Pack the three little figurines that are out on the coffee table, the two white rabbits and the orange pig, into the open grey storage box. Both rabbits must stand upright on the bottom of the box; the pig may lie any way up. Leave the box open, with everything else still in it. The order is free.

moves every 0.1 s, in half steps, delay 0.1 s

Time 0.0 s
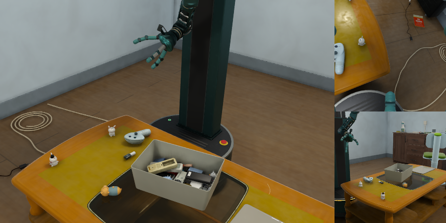C530 R478637619420554475481516597148t500416653i573542653m427542653e526554614

hold
R504504500506492500500t500506500i495497500m505497500
R512508503514482501500t500512500i490494500m510494500
R520512507522472502500t500511500i490494500m510494500
R523514510526464502500t500509500i491495500m509495500
R523516512532456502500t500506500i491495500m509495500
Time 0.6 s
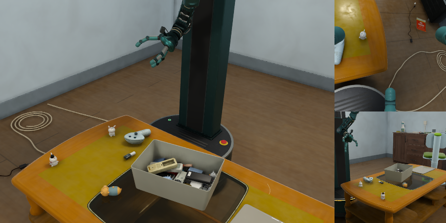C530 R481639620423557470466504594128t500428653i562536653m438536653e527554615

R523516516536450504500t500505500i491495500m509495500
R519516519538448507500t500505500i491495500m509495500
R514514523535448508500t500507500i491495500m509495500
R508510523533446510500t500508500i491495500m509495500
R504508524533446512500t500508500i490494500m510494500
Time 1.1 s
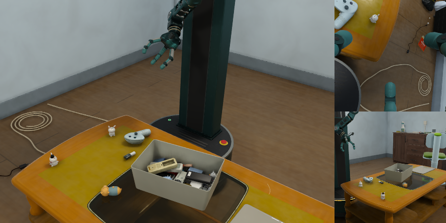C530 R487644624437564457429475566101t500437653i549528653m451528653e533555620

R498506526533446514500t500508500i490494500m510494500
R494504524533448514500t500508500i490494500m510494500
R488500521531448514500t500508500i490494500m510494500
R485498519531446516500t500509500i495497500m505497500
R479496519529446518500t500512500i496498500m504498500
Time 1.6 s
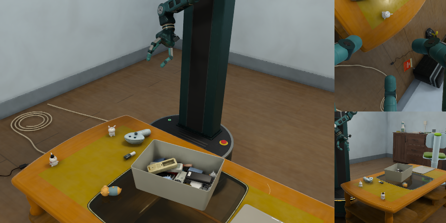C530 R486645630451571449414452515070t500450653i535520653m465520653e537555626

R473494516529446518500t500504499i498499499m502499499
R469490514527446518500t500506498i489494497m511494497
R465488510527444520500t500503500i499500500m501500500
R464486503525446522500t500505500i496497499m504497499
R460482499525446522500t500512498i490494497m510494497
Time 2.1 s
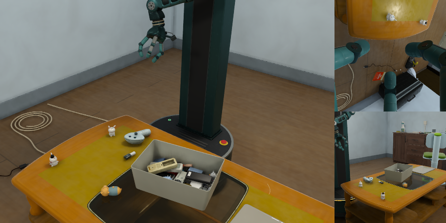C530 R478643633465577446430441460054t500461652i529517652m471517652e538556632

R458480495525446522500t500502500i503502500m497502500
R455478491525444522500
R453476485522444524500i509505502m491505502
R453472479522446524500
R454468471522446526500
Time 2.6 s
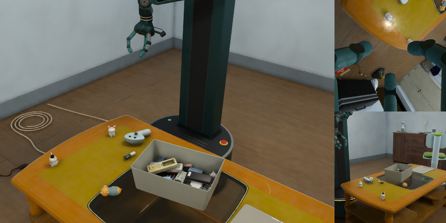C530 R467637631476583449473444422056t500464652i531518652m469518652e538556637

R454466467520446525500
R455464461520446525500
R455462455520446527500
R458458447520446527500
R462454443518446527500
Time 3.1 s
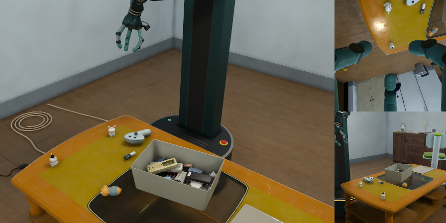C530 R455628621480587455528461412057t500463652i532519652m468519652e535557642

R466450436518446529500
R469448430518446531500
R475446426516446531500
R479442420516448533500
R487442421514452531500
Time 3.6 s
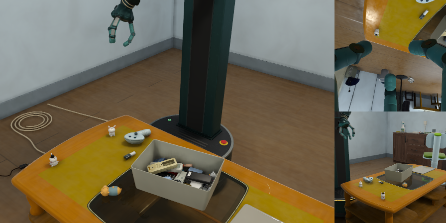C530 R446613601476589461577493437057t500463652i532519652m468519652e531557645

R493444423512456529500
R499450434510462527500
R502458446506468523500
R502472464503480514500
hold
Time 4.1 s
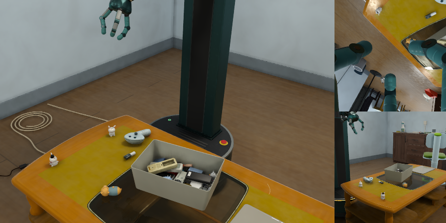C530 R446601586470587461592516463057t500463652i532519652m468519652e529557645

R500498496500498500500
hold
hold
hold
R500502502
R500508502e502506502
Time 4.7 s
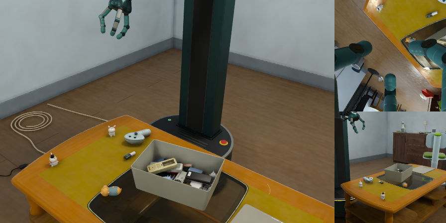C530 R446600584470587460592516465057t500463652i532519652m468519652e529557645

R500514500e502514502
R500522500e500524500
R500528498e500530500
R500534500e500536500
R500540500e500540500
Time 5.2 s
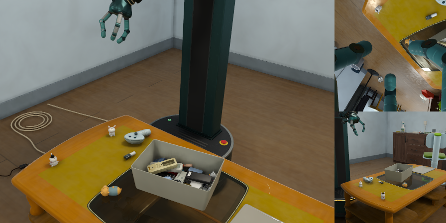C530 R446606585470587460592516465057t500463652i532519652m468519652e529562645

R500546500e502542500
R500552500e502542502
R500550500e502542500
R500546500e500542500
R500542500e500542500
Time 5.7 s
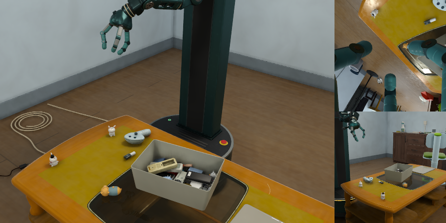C530 R446618585470587460592516465057t500463652i532519652m468519652e529573645

R500540500e500542500
R500540500e500542500
R500542500e500542500
R500542500e500542500
R500542500e500542500
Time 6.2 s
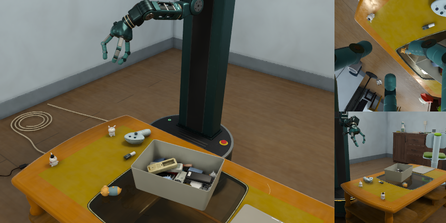C530 R446631585470587460592516465057t500463652i532519652m468519652e529586645

R500540500e500542500
R500540500e500542500
R500542500e500542500
R500544500e500542500
R500542500e500542500
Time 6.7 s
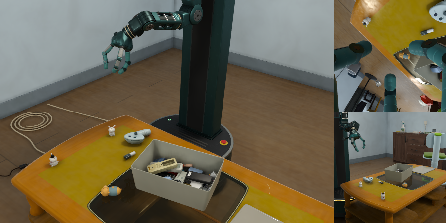C530 R446641585470587460592516465057t500463652i532519652m468519652e529595645

R500540500e500542500
R500540500e500542500
R500540500e500542500
R500544500e502542500
R500544500e502542500
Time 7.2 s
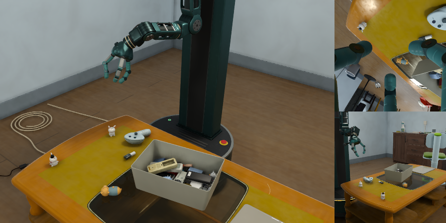C530 R446652585470587460592516465057t500463652i532519652m468519652e529606645

R500542500e502542500
R500538500e500542500
R500542500e500542500
R500542500e500542500
R500544500e502542500
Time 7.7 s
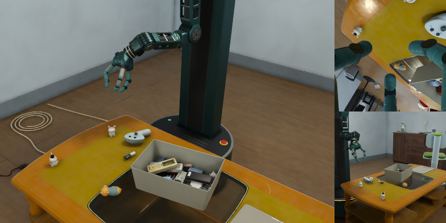C530 R446663585470587460592516465057t500463652i532519652m468519652e529617645

R500540500e502542500
R500540500e500542500
R500542500e500542500
R500542500e500542500
R500542500e502542500
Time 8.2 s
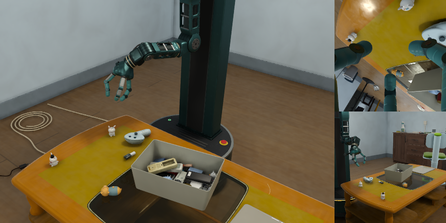C530 R446674585470587460592516465057t500463652i532519652m468519652e529628645

R500540500e502542500
R500540500e500542500
R500542500e500542500
R500544500e500542500
R500542500e500542500
